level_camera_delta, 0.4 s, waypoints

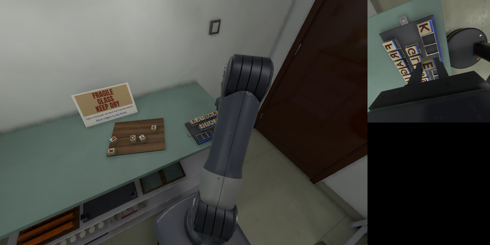R 214 579 569, 0 100 0, 45 0 -89, 34. Base. Head -26 47. Camera 1522, 0 73 69, 100 0 0

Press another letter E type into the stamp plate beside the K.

R549520509500501499490 B500500500 E501500
